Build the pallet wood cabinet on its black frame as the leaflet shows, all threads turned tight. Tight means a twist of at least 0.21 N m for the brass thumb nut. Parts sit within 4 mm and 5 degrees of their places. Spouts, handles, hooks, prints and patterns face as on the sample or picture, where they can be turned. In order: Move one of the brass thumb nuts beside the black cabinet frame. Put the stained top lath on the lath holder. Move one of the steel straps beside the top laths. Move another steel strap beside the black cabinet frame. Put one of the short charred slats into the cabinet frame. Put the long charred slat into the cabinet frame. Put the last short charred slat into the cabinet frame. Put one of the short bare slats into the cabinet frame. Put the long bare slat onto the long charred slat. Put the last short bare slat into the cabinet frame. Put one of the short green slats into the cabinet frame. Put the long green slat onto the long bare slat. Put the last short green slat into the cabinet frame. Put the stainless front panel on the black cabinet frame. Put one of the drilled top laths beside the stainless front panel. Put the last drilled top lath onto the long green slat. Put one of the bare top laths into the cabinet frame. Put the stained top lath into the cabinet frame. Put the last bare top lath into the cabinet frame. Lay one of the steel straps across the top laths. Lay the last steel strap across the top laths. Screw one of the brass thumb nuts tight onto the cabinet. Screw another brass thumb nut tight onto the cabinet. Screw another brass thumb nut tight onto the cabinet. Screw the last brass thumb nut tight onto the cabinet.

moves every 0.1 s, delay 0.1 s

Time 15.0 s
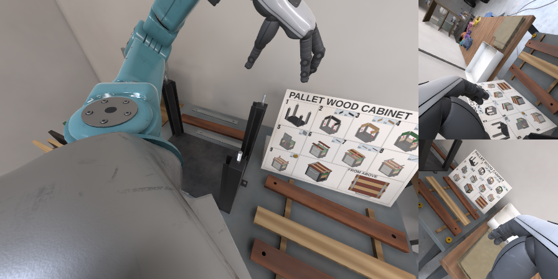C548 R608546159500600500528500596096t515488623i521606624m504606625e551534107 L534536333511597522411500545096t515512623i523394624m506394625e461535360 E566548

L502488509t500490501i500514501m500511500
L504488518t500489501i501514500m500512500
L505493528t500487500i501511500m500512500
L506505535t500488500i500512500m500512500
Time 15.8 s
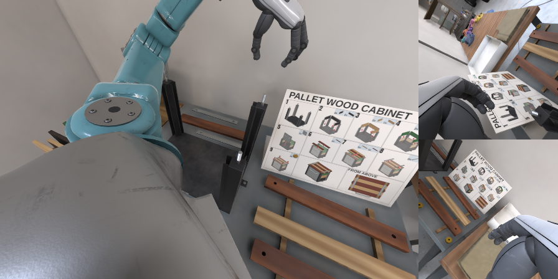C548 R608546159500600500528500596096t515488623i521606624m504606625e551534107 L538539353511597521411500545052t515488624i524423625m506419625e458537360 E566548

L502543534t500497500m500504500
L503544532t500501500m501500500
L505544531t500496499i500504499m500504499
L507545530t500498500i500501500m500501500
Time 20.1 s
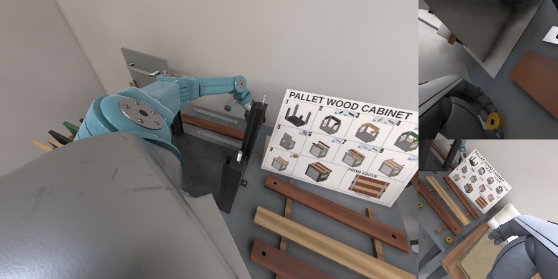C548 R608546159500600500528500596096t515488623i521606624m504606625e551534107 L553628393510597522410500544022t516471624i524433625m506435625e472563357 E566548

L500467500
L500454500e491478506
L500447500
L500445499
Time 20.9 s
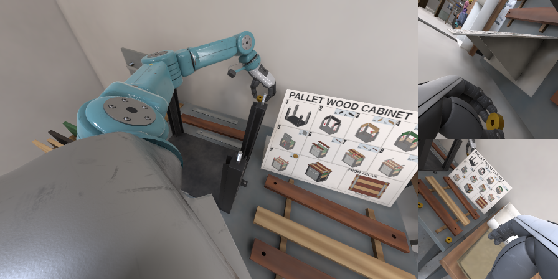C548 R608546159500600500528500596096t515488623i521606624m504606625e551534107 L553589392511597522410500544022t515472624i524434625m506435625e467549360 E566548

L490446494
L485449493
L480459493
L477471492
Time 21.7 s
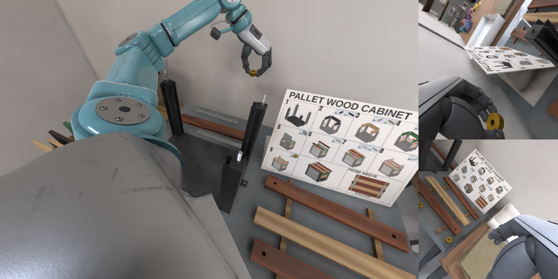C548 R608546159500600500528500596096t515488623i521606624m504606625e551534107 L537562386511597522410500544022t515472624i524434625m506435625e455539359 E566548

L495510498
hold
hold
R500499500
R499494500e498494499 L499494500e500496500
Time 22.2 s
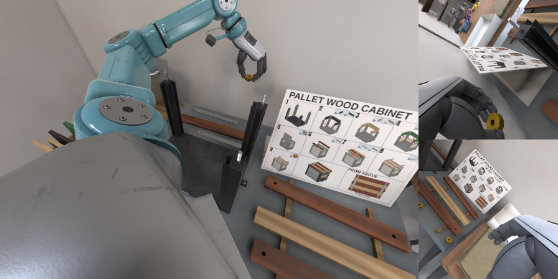C548 R608546159500600500528500596096t515488623i521606624m504606625e551534107 L535565385510597522410500544022t515472624i524434625m506435625e449538358 E566548

R499486499e497485499 L499485500500500499500e500491499
R498480499e498479499 L499479500e502488499
R499480500e500481500 L500480500e505490500
R502485501e502487501 L501485500e507496500
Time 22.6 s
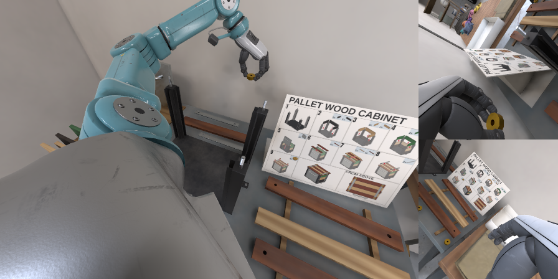C548 R610546160500600500528500596096t515488623i521606624m504606625e553536108 L538565386512597522410501544022t515472624i524434625m506435625e453542359 E566548

L501494500500500501500e506504500
L501500500e506506501
hold
hold
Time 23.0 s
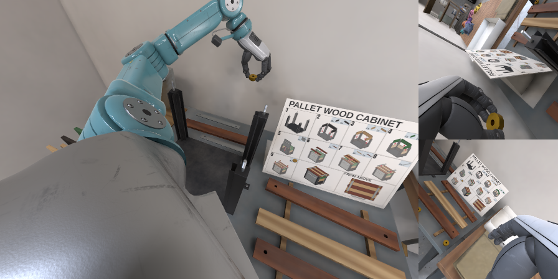C548 R612547161500600499528501596096t515488623i521606624m504606625e555535109 L539566387511597522410500544022t515472624i524434625m506435625e456545359 E566548

R500499500
hold
B500501504
B499502513
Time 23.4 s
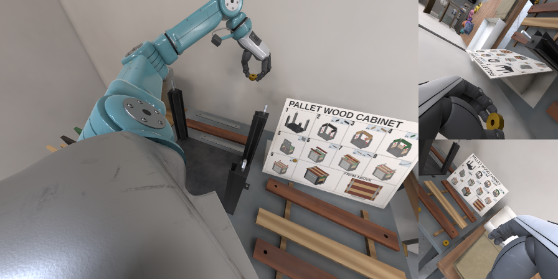C548 R612547161500600500528500596096t515488623i521606624m504606625e555535109 L539565387511597522410500544022t515472624i524434625m506435625e456545360 E566548

B499504523
B498506533
L500500501 B498508542
B498510550
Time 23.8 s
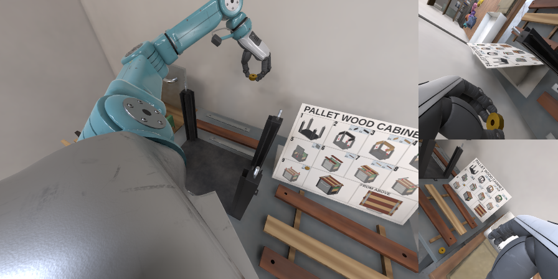C547 R612547161500600500528500596096t515488623i521606624m504606625e554535107 L539565387511597522410500544022t515472624i524434625m506435625e459545359 E566548

B497511558
B497512564
B497513569
B496514574
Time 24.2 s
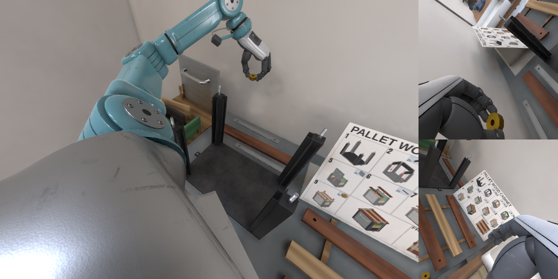C548 R612547161500600500528500596096t515488623i521606624m504606625e553535106 L539565387511597522410500544022t515472624i524434625m506435625e460545359 E566548

B496514577
B496514578
B496514577
B496514576
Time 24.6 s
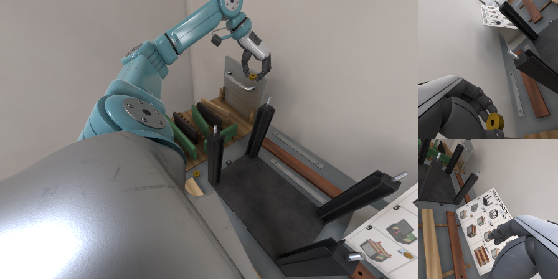C548 R612547161500600499528501596096t515488623i521606624m504606625e552535106 L539565387511597522410500544022t515472624i524434625m506435625e461545359 E566548

B496514573
B496513569
B497512564
B497511557
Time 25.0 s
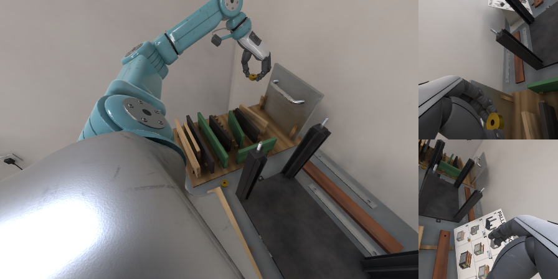C548 R612547161500600499528501596096t515488623i521606624m504606625e553535106 L539566387511597522410500544022t515472624i524434625m506435625e460545359 E566548

B498509549
B498508541
B498506532
B499504522
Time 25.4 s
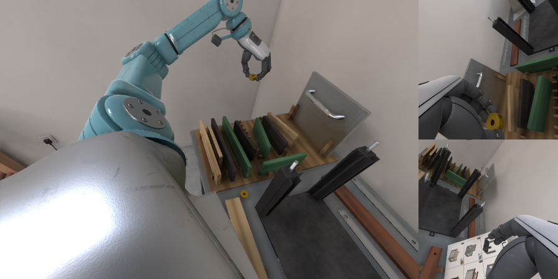C548 R612547161500600499528501596096t515488623i521606624m504606625e554535107 L539565387511597522410500544022t515472624i524434625m506435625e458545359 E566548

B500502512
hold
hold
hold
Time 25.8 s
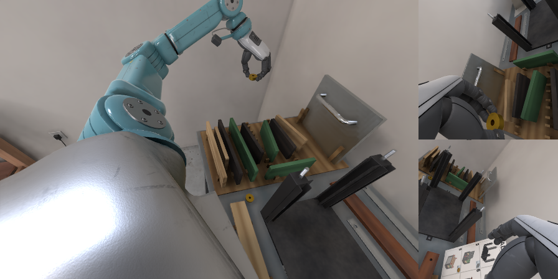C548 R612547161500600499528501596096t515488623i521606624m504606625e555535109 L539565387511597522410500544022t515472624i524434625m506435625e456545359 E566548

hold
hold
E495500
E478502
E450504
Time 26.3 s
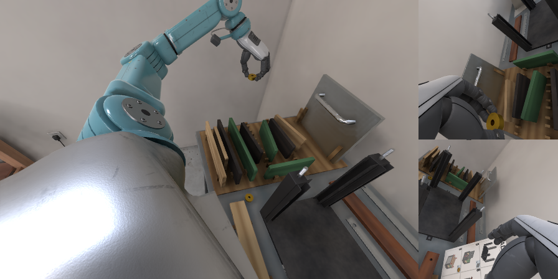C548 R613547162500600500527500596096t515488623i521606624m504606625e557535109 L537565388510597522410500543022t515472624i524434625m506435625e455545359 E565548

E418507
E389510
E366513
E352514
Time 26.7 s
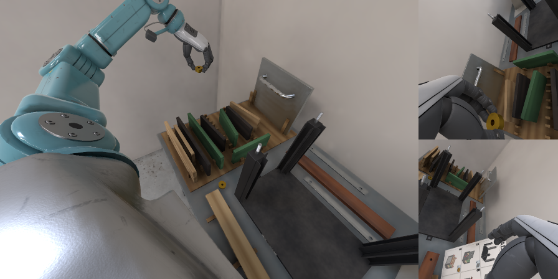C549 R630546209500600500490500600096t515488623i521606624m504606625e597535140 L478565392502597525400500508022t515472624i524434625m506435625e412545335 E544550

E346514
E350514
E364512
E387510
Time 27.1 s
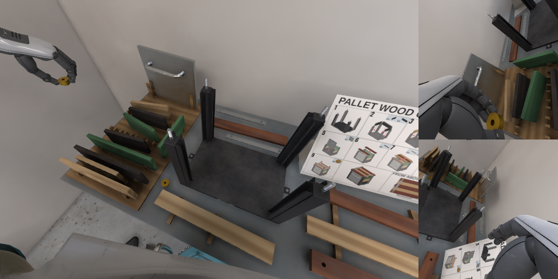C553 R616545297500600500431500572096t515488623i521606624m504606625e633534222 L383564346486597520417500444022t515472624i524434625m506435625e366543261 E506554

E416508
Li500506499m500504499 E450505
hold
hold
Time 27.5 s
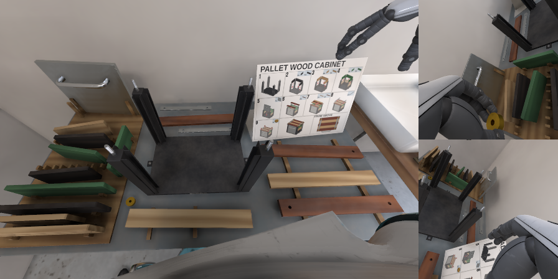C555 R586544334500600500410500543096t515488623i521606624m504606625e628533270 L351563300480597514442500419022t515471624i524434625m506435625e364543213 E485555

hold
hold
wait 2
L503492500
L509485501
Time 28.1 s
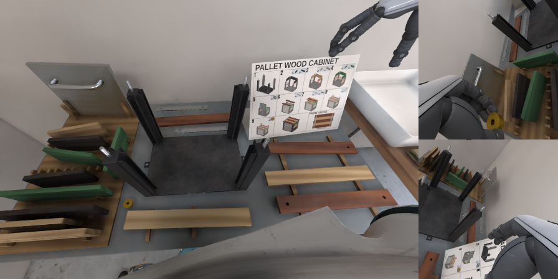C555 R584544336500600500409500542096t515488623i521606624m504606625e627533272 L350563297480597514443500418022t515471624i525433625m506435625e365543211 E484556

L520483502500499500500
L531487503
L539498504500499500500
L544509505
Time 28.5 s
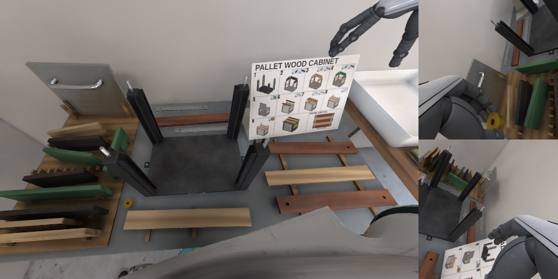C555 R584544336501600500409500542096t515488623i521606624m504606625e627533272 L358557298479597513444499417022t515471624i525433625m506435625e365542212 E484556

L546520505
L546528505
L544533505
L543535505500500499500
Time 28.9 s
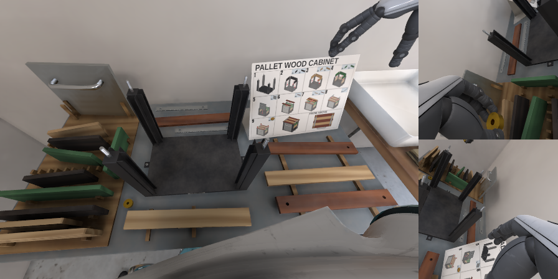C555 R584544336501600500409500542096t515488623i521606624m504606625e627533272 L377565300479597513445499417022t515471624i525433625m506435625e365542209 E484556

L542536505
L542536505
L541536505
L541536505
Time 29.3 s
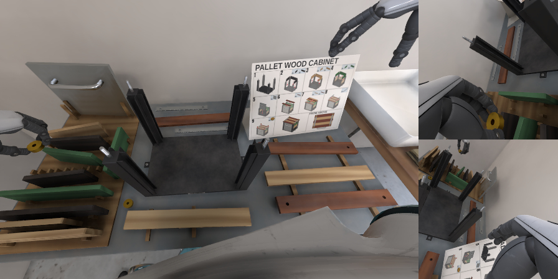C555 R584544336501600500409500542096t515488623i521606624m504606625e627533272 L395580302479597513445499417022t515471624i525433625m506435625e365548211 E484556

L540537504
L540538503500499500500
L537540500500498500500
L533543497501498499500
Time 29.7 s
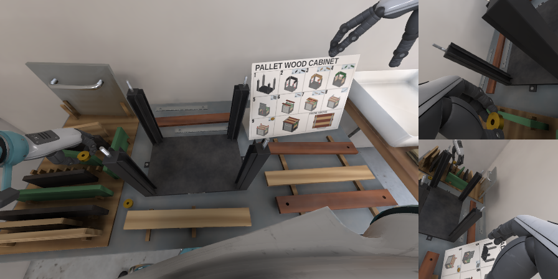C555 R584544336501600500409500542096t515488623i521606624m504606625e627533272 L413597303479597513445499416022t515471624i525433625m506435625e369562219 E484556

L526547492501496500500
L521548488500495500500
L516548486500495500500
L512546486500495500500e512519487
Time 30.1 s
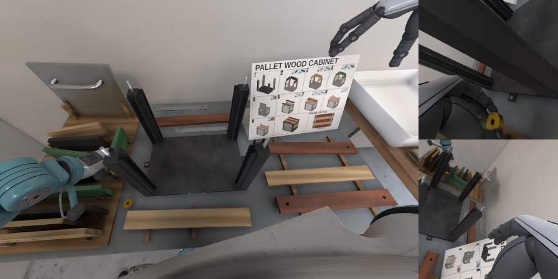C555 R584544336500600500409500542096t515488623i521606624m504606625e627533272 L425616300479597512450500413022t515471624i525433625m506435625e375575219 E484556

L508537490t502489497i498507498m499505498
L504526495500498500500
L502514498
hold
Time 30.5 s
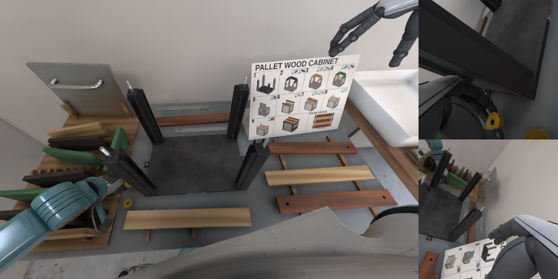C555 R584544336500600500409500542096t515488623i521606624m504606625e627533272 L429633296479597511455500411022t516471624i524433625m506435625e380582215 E484556

L500500500
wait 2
L498503499
L497505499
L498505499
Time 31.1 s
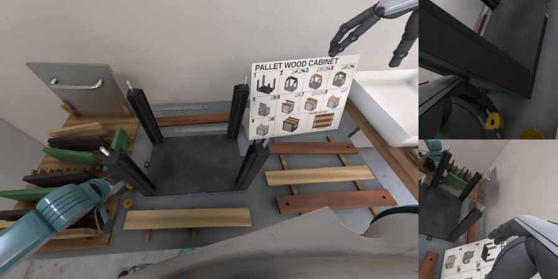C555 R584544336500600500409500542096t515488623i521606624m504606625e627533272 L429634295479597511455500411022t516471624i524433625m505436625e380582214 E484556

L499504500
hold
hold
hold
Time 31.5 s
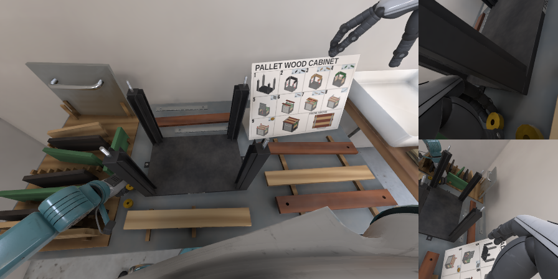C555 R584544336500600500409500542096t515488623i521606624m504606625e627533272 L428636295479597511455500411022t516471624i524433625m505436625e380583214 E484556

Lt501495499i499504499m500502500
L500499500t500499500i500501500m500501500
L500498500t500501500i500499500m500499500
L500498500t500501500i500498500m500498500
Lt500502500i500498500m500497500
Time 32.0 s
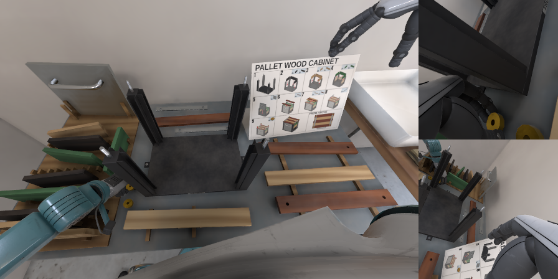C555 R584544336500600500409500542096t515488623i521606624m504606625e627533272 L428636295479597511455500411024t516473624i524433626m505435625e380583214 E484556

Lt500502500i500497500m500497500
Lt500506500i500496500m500494500
hold
Li500498500m501496500
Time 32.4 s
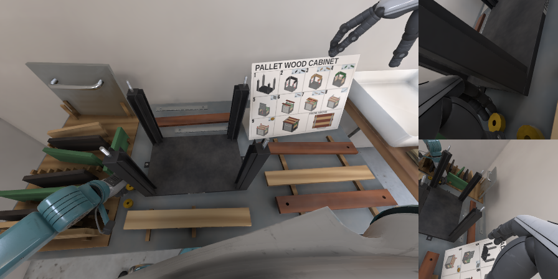C555 R584544336500600500409500542096t515488623i521606624m504606625e627533272 L428636295479597511455500411031t515476624i524429626m505431625e380582214 E484556

hold
hold
Ri501500500m501500500
Ri502500500m502500500
Ri502500500
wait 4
R495500503500504500500t500502501i500494501m500497500 L500491500
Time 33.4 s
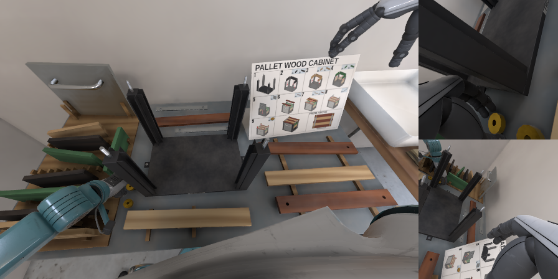C555 R584544336500600500409500542096t515488623i523606624m506606625e627533272 L428636295479597511455500411037t515479624i524427626m506427625e380582214 E484556

R491501506500507500500t500508501i500489501m500492500 L499480501500501500500
R488501507500509500500t500512501i501486500m500488500 L496467505500503499500
R487502508500510500500t500513501i501488500m500488500 L492457509499506498500
R486502509500511500500i500495500m500488500 L488452510498507497500
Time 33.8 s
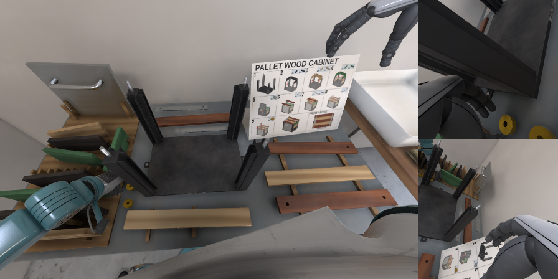C555 R581545338501600500413501550087t515494624i523594625m506598625e627534274 L428628296479597511453500412037t515479624i524427626m506427625e377579216 E484556

R486502509500511500500i500494500m501494500 L484450509498506497500
R486501508501511500500t500503498i500496500m501495500 L481450505498504497500
R486501508501511500500t500497499i500499500m500499500 L479451501498503497500
R487501509500511501500t500507500i500495500m500493499 L477452498498502497500
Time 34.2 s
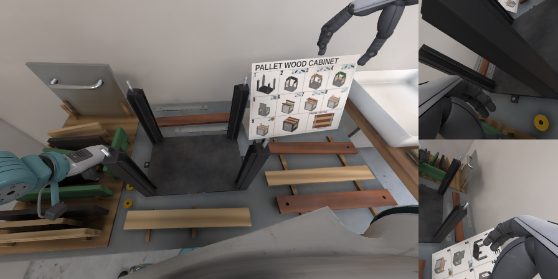C555 R575545342501600500423501563067t515504625i524585625m507588625e625535277 L421606300484598510446500416037t515479624i524427626m506427625e370566219 E484556

R487502509500511501500t500502500i500499500m500498500 L476452496498501497500
R486502508500511500500t500505500m500499500 L475453493498500497500
R486502508500510500500t500509500i500497500m500496500 L474454491498500497500
R486501509500510500500t500502500i500501500m500501500 L473456489498500497500
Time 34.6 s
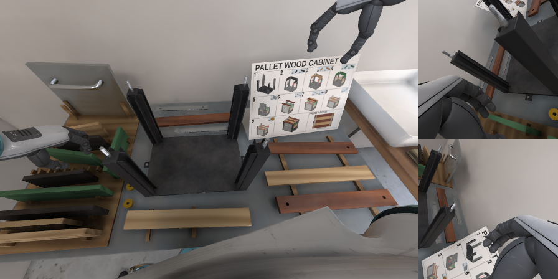C555 R569546346500600500434500575061t515508625i524583625m507584625e623537282 L411585298488599508444500417037t515479624i524427626m506427625e366552215 E484556

R487501509500511500500t500499500m500501500 L473456488498500497500
R488502507500510500500 L472457486498500498500
R490502506501508500500 L470459484498501498500
L468461482498501497500
